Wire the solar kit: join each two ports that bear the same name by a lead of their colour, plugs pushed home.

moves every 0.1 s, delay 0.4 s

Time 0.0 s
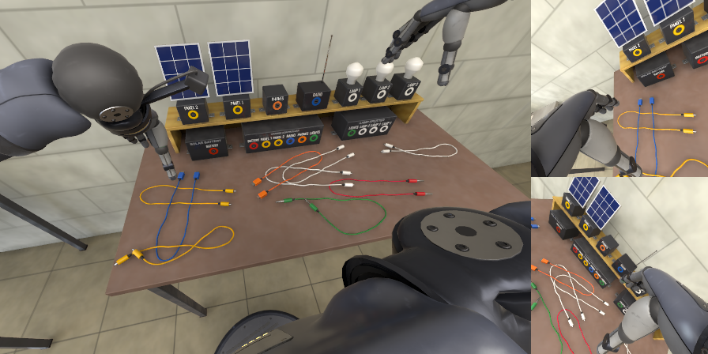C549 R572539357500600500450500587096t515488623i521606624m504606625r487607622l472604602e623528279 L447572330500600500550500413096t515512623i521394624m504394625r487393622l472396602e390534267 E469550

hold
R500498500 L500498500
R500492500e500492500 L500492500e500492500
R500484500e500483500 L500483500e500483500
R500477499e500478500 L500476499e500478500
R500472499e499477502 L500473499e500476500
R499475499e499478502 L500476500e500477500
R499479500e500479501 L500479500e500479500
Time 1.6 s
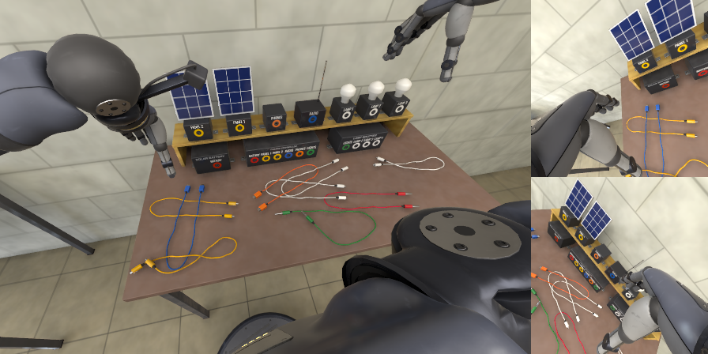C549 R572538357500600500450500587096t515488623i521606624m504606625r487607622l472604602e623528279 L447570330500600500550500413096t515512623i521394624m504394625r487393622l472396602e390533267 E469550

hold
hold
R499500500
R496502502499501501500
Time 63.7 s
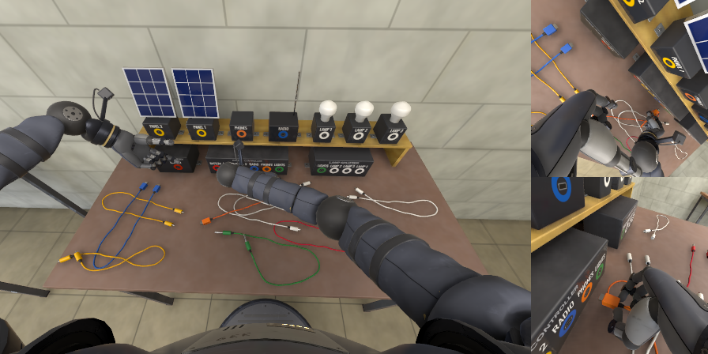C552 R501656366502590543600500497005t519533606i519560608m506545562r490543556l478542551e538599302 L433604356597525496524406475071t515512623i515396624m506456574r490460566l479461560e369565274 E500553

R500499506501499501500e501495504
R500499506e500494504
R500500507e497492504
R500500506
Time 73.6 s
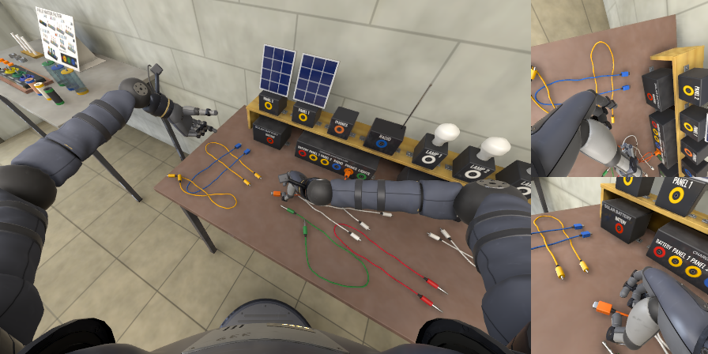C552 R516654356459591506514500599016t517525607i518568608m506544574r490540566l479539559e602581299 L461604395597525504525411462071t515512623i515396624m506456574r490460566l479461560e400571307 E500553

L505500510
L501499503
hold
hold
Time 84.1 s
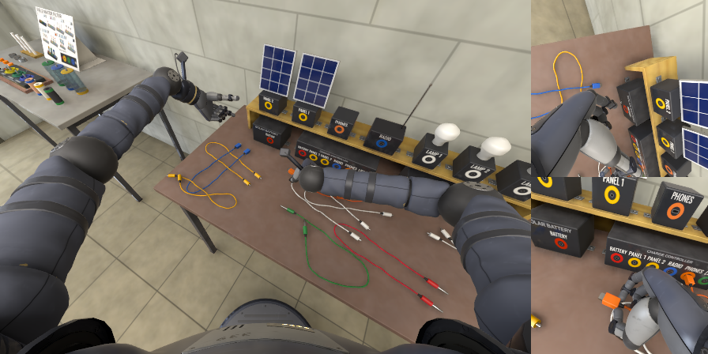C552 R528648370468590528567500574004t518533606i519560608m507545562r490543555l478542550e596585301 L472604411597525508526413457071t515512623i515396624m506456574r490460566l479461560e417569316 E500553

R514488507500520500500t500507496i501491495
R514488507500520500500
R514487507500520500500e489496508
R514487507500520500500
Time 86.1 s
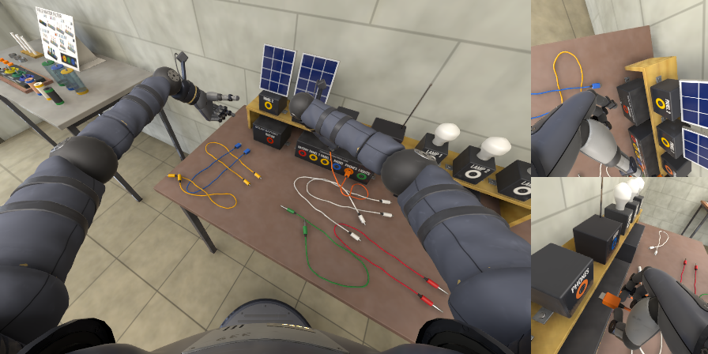C552 R560624388521591536586500450004t518533606i518560608m507545563r490543556l478542550e568576316 L472604411597525508526413457071t515512623i515396624m506456574r490460566l479461560e417569316 E500553

hold
hold
R500500500499499500500
R501499503498497501500
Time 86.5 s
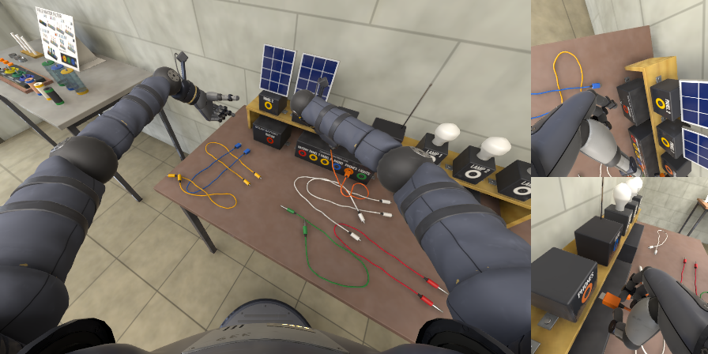C552 R561624389522590537586500449004t518533606i518560608m507545563r490543556l478542550e567576316 L472604411597525508526413457071t515512623i515396624m506456574r490460566l479461560e417569316 E500553

R503498506496495502500
R504498508496495501500
R504499507497496501500
R504499507
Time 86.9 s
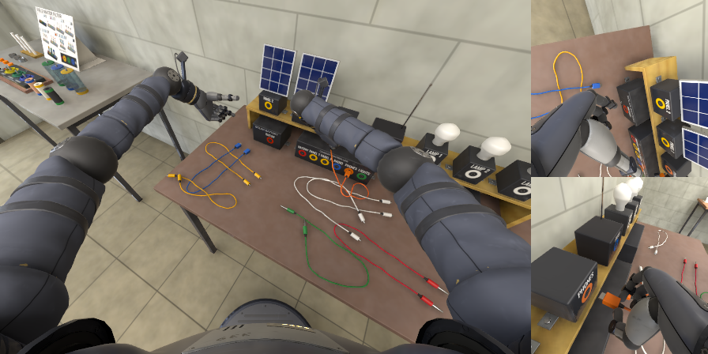C552 R561624389521591536587500450004t518533606i518560608m507545563r490543556l478542550e567576316 L472604411597525508526413457071t515512623i515396624m506456574r490460566l479461560e417569316 E500553

R504499507
R503500506
R503500504
R502499502
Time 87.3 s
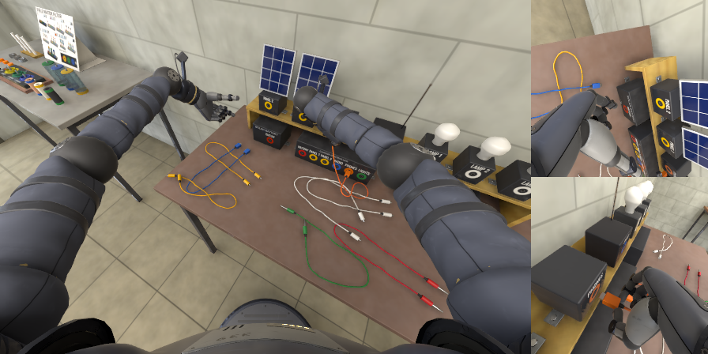C552 R562624392517593533590499456004t518533606i518560608m507545563r490543556l478542550e566574317 L472604411597525508526413457071t515512623i515396624m506456574r490460566l479461560e417569316 E500553

Rt500509494i502489493
R501500501t501512493i503487492
Rt501514492i503485491
Rt501516490i503483489
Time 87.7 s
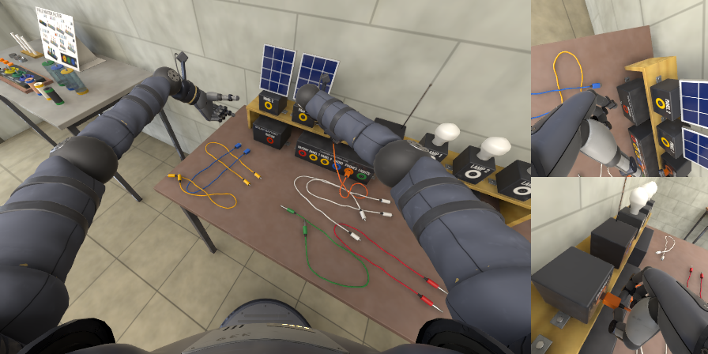C552 R564624394517593533590499456004t518533606i518560608m507545563r490543556l478542550e565573317 L472604411597525508526413457071t515512623i515396624m506456574r490460566l479461560e417569316 E500553

R500500502500499500500t502518489i502481488
Rt502519488i502480487
Rt502517489i503482488
R500500500t503519488i504481487
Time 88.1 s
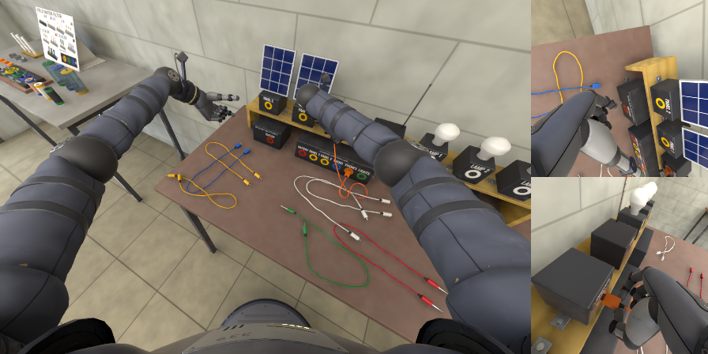C552 R564624394517593533590499455004t517533606i520560608m507545563r490543556l478542550e565573318 L472604411597525508526414457071t515512623i515396624m506456574r490460566l479461560e417569316 E500553

hold
hold
hold
hold
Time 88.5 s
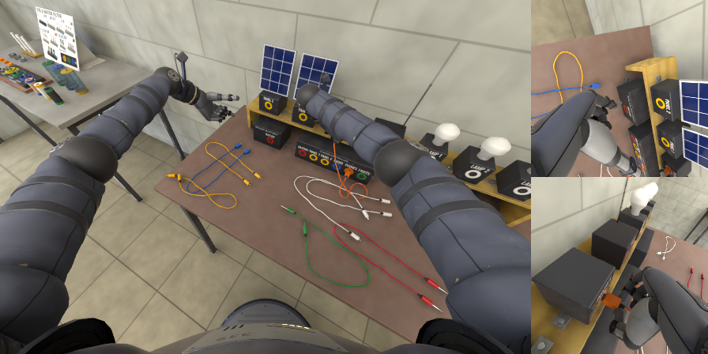C552 R564624395517593533590499456004t517533606i519560608m507545563r490543556l478542550e565573317 L472604411597525508526413457071t515512623i515396624m506456574r490460566l479461560e417569316 E500553

hold
hold
hold
hold
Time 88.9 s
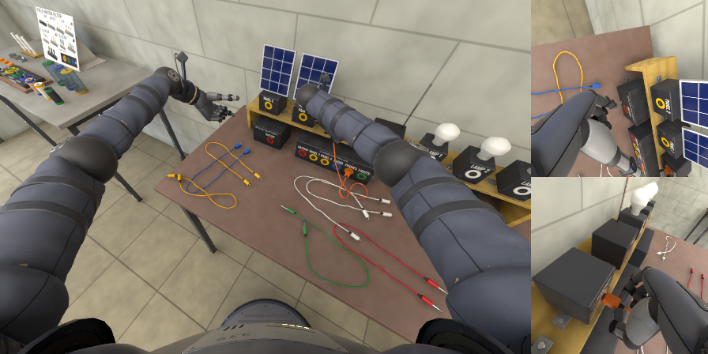C552 R564624395517593533590499456004t518533606i518560608m507545563r490543556l478542550e565573317 L472604411597525508526413457071t515512623i515396624m506456574r490460566l479461560e417569316 E500553

Rt502517489i504483488
Rt501512492i503486492m500501499r500501499
R502499503499499500500t501508495i502491495m500501498l500500499
R504498506498497500500t501507495m500500499r500500499
R504498508t501508495r500499500l500500501
R504499508t502510494i503488493m500499501
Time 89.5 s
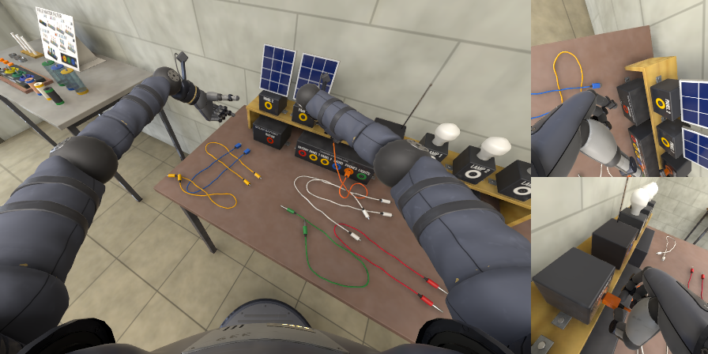C552 R564624395517593533590499456004t517533606i518560608m507545563r490543556l478542550e565573317 L472604411597525508526413457071t515512623i515396624m506456574r490460566l479461560e417569316 E500553

R504499509t503512493i503485491
R505498510t504514491i503483489
Rt505516490i503481487
R504499508t506518489i504479486
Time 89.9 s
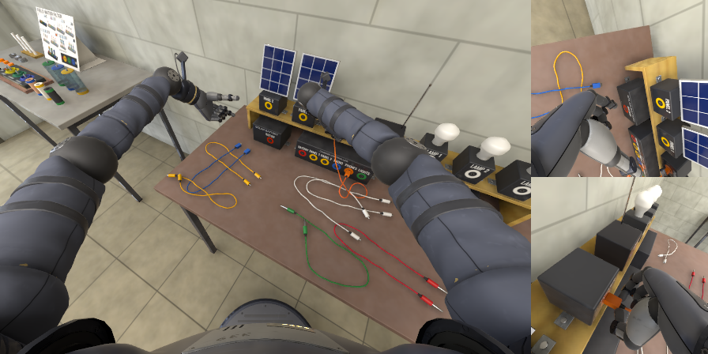C552 R565624397516594531591498458004t515534606i519561608m507545562r490543555l478542550e563572319 L472604411597525508526414457071t515512623i515396624m506456574r490460566l479461560e417569317 E500553

Ri505479486
hold
hold
R502500503
R500500499
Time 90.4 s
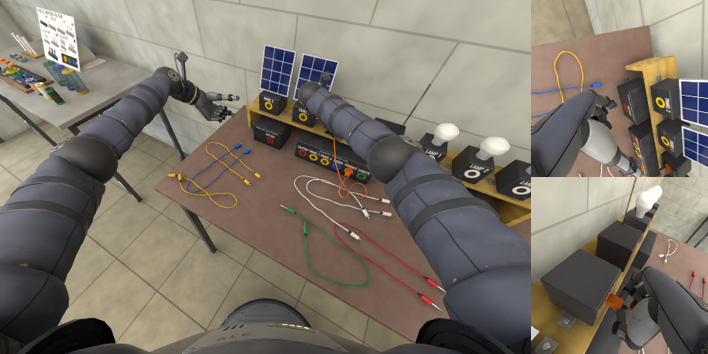C552 R565623398516594531591498458004t513534606i518561608m507545562r490543555l478542551e561571319 L472603411597525508526414457071t515512623i515396624m506456574r490460566l479461560e417569317 E500553

R499500498
R499500499499500500500
R501500505
R503500511t503514491i503484490
R503500508t501505497i501494497
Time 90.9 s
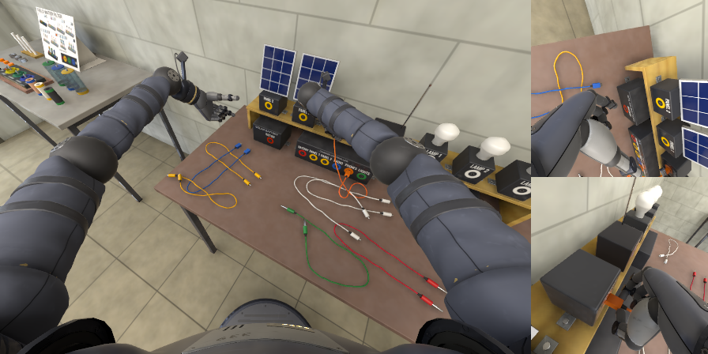C552 R565623396516593532591499459004t515534606i518561608m507545562r490543555l478542551e564572318 L472604411597525508526413457071t515512623i515396624m506456574r490460566l479461560e417569316 E500553

R501500502t501499500i499500500
R501500501t501497501i499502500
Rt501496501i499503500
Rt501496501
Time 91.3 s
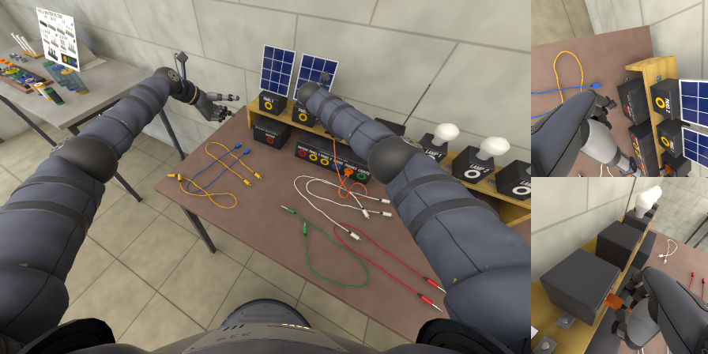C552 R565623398516594531591498458004t514534606i519561609m507545562r490543555l478542551e561572320 L472603411597525508526414457071t515512623i515396624m506456574r490460566l479461560e417569317 E500553

Rt501498500
Rt502500500m500499505r500497503l500499501
Rt502500500i500500499m500499508r500498506l500498503
R500495499500499500500t502500500m500499509r500499505l501498504 L497501496
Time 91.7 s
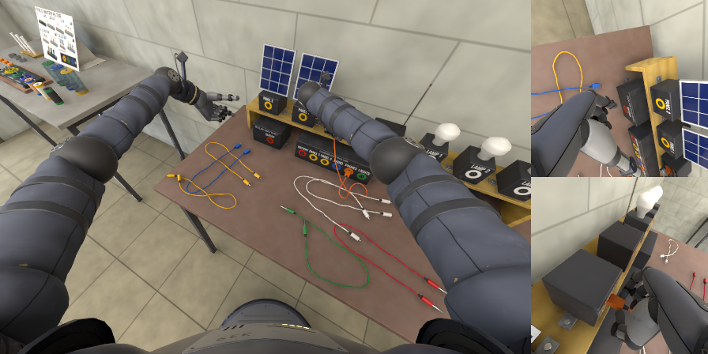C552 R565624397516593532591498459009t514531606i518564609m507545562r490543555l478542551e562572318 L472604411597525508526413457071t515512623i515396624m506456574r490460566l479461560e416569316 E500553

R498485496500497500500m500500506r500500507l501498506 L491502487499500500500
R495478492500493500500m500500504 L483503475498500500500
R491479488501487500500l501499504e533498495 L477504464497501500500
R490488486501483500500t500499500i500501500r500500502e535501492 L472506457496501500500
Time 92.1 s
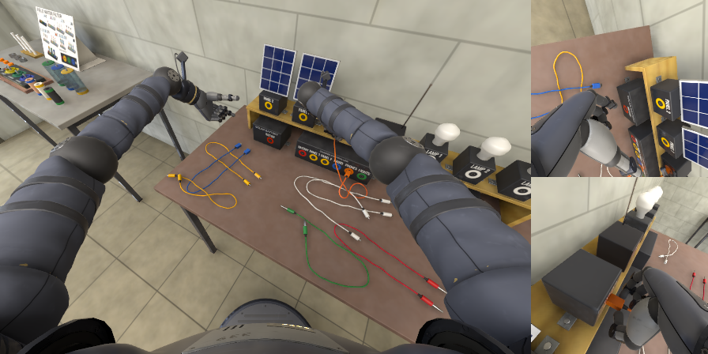C552 R565623397516594531591498459010t516529607i518564608m507544568r490541559l477541553e563572318 L472604411597525508526413457071t515512623i515396624m506456574r490460566l479461560e415569315 E500553

R490497485500481500500e532505490 L471506454496501500500
R489503486500480500500e528507489 L471507454496501499500
R489505487501480500500e526506489 L471507455496502499500
R489506487501481501500 L470506455496502500500
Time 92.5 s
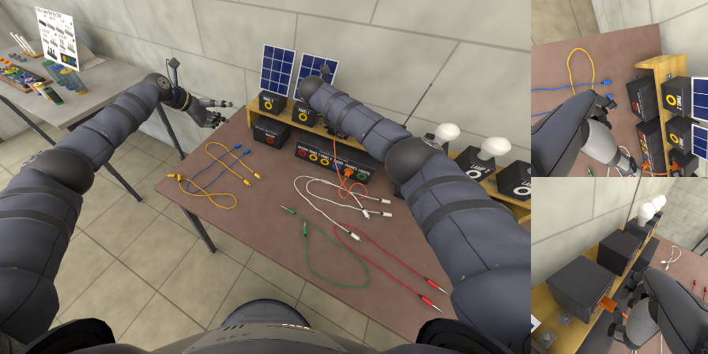C552 R562615393512593534596498472010t517529607i518564608m507543573r490541565l479539559e576571316 L464606399596525507526412460071t515512623i515396624m506456574r490460566l479461560e398573306 E500553

R489506487500481501500 L470506455496501500500
R489506487500480500500 L471506455496501499500
R489506487501480500500m500500501 L471507455496502499500
R489506487501481501500 L470507455496502500500e476485461
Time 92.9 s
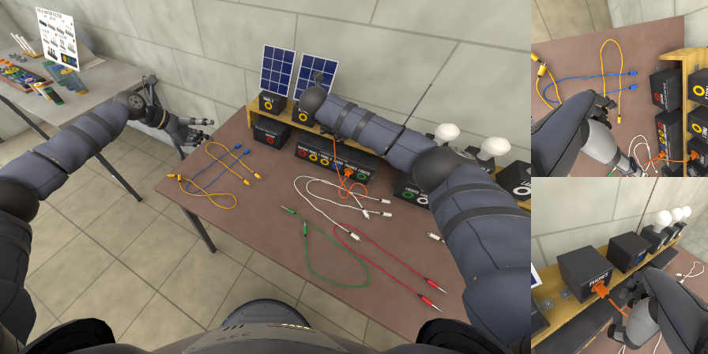C552 R557616388501593537600498501011t517528607i518565608m507543574r490541566l479539559e587574311 L451609379597526505525410465071t515512623i515396624m506456574r490460566l479461560e381573290 E500553

R488505488500481501500 L471507455496501500500
R489505488500480501500 L472506457496501500500
R489506487501480501500e519498488 L475506460497501500500
R489506487501481501500e517497489 L479504468497501500500
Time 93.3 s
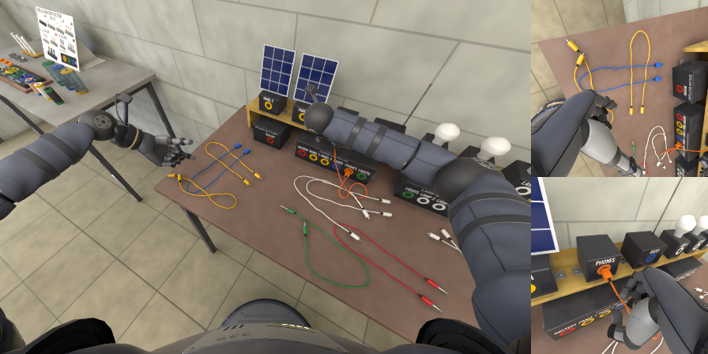C552 R552619382490593537595498530011t517528607i518565608m507543574r490541566l479539559e596576306 L438612360597525502525408470071t515512623i515396624m506456574r490460566l479461560e369569273 E500553

R489506488500481501500e515498489 L485503477
R489507488500480501500e515499488 L491502487
R489506488501480501500e514498489 L497502494499501500500
R489506488501481501500
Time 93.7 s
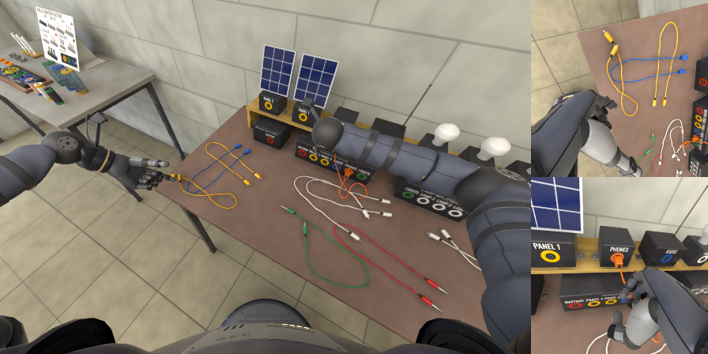C552 R546622377479592533583499556011t517528607i518565608m507543574r490541566l479539559e603575301 L427615342597526500525407474071t515512623i515396624m506456574r490460566l479461560e363562258 E500553

R489505488500481501500
R488505488500480501500
R488506487500480501500
R489506487500481501500
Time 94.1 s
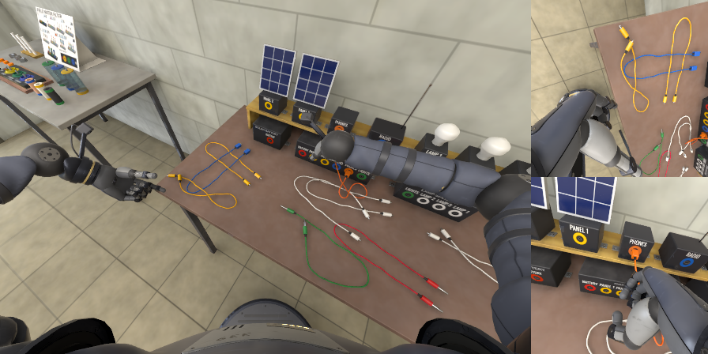C552 R541624372470592527566499575011t517528607i518565608m507543574r490541566l479539559e608575297 L423615337597526499525406476071t515512623i515396624m506456574r490460566l479461560e362560255 E500553

R489506488500481501500
R489505489500481501500
R490505489500483501500e505493497
R492504491500486501500
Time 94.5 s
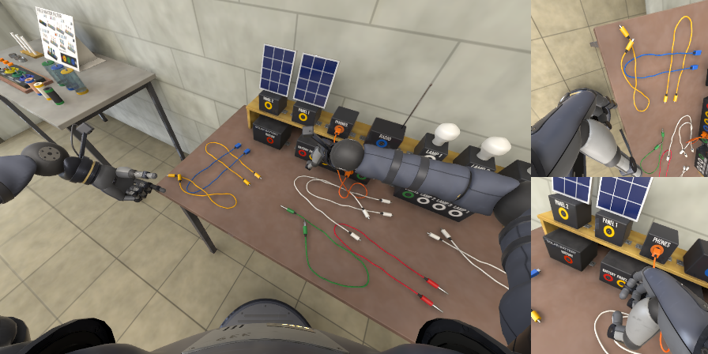C552 R535627365462591516538500593011t517528607i518565608m507543574r490541566l479539559e613574292 L423615337597526499525406476071t515512623i515396624m506456574r490460566l479461560e362560255 E500553

R494503494500490501500
R496502496500494500500
R498500498500497500500
hold
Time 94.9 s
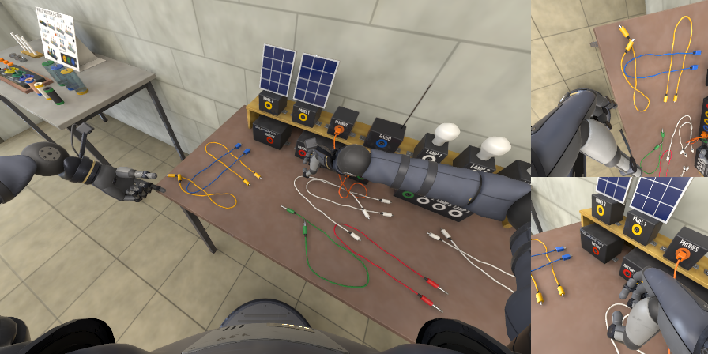C552 R531629361459591506515500599011t517528607i518565608m507543574r490541566l479539559e615573290 L423615337597526499525406476071t515512623i515396624m506456574r490460566l479461560e362560255 E500553

hold
hold
B501500495
B502500485
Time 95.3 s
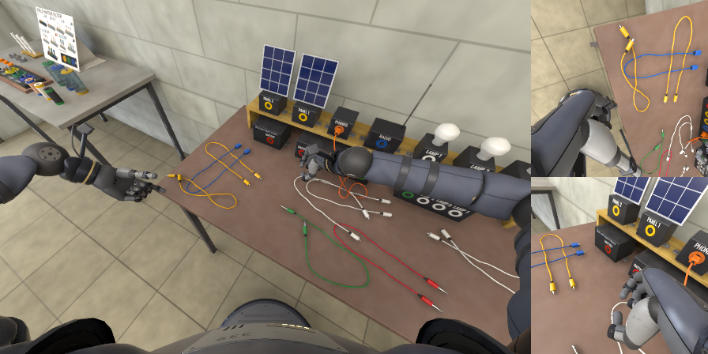C552 R529630358458591502504500600011t517528607i518565608m507543574r490541566l479539559e616572290 L423615337597526499525406476071t515512623i515396624m506456574r490460566l479461560e362560255 E500553

B503500473
R502500501 B505500463
L502499501 B507500454
R502500500 B508500445
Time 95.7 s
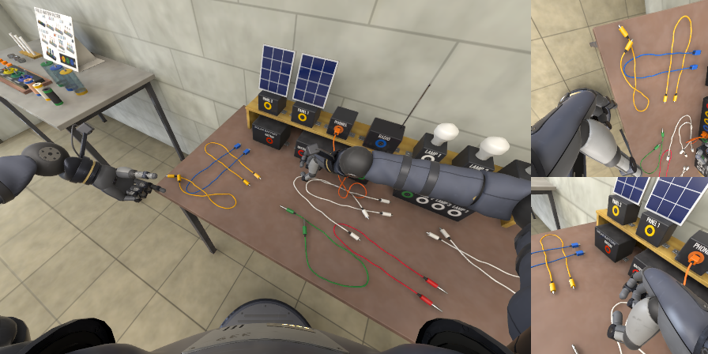C552 R529630359458591502504500600011t517528607i518565608m507543574r490541566l479539559e615572291 L423615337597526499525406476071t515512623i515396624m506456574r490460566l479461560e362560255 E500553

L501500501 B508500437
B509499431
R501500499 L501500500 B510499426
R501500500500501500500 B511499423
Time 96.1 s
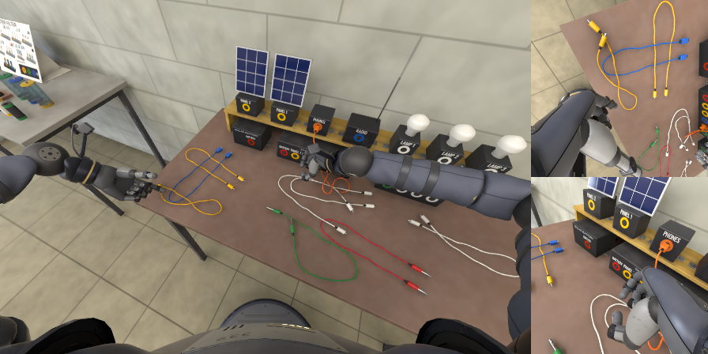C552 R529630359458591502504500600011t517528607i518565608m507543574r490541566l479539559e616572290 L423615337597526499525406476071t515512623i515396624m506456574r490460566l479461560e362560255 E500553

L501500501 B511499421
R500500500 B511499420
B511499420
B511499423
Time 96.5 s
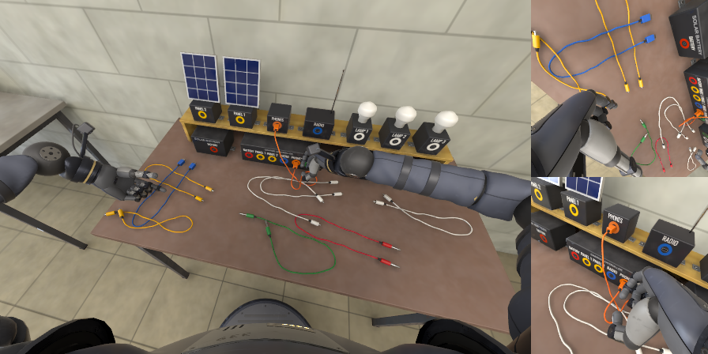C552 R529630358458591502504500600011t517528607i518565608m507543574r490541566l479539559e614572293 L424615337597526499525406476071t515512623i515396624m506456574r490460566l479461560e361560251 E500553

B511499427
B510499432
B508499438
B507500446
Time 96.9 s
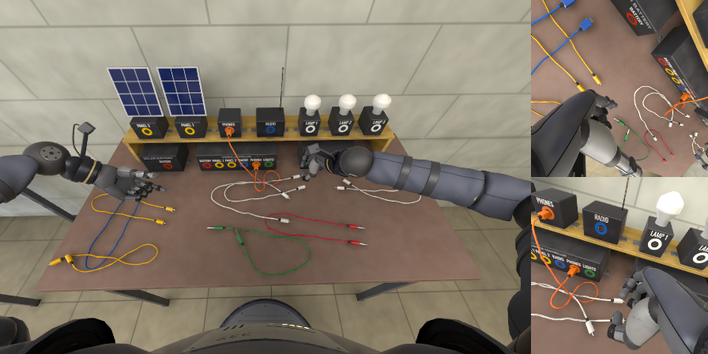C552 R529630358458591502505500600011t517528607i518565608m507543574r490541566l479539559e614572292 L424615337597526498525406476071t515512623i515396624m506456574r490460566l479461560e361560251 E500553

L499499498 B506500455
B505500464
R499500500 L499500499 B504500473
B503500484
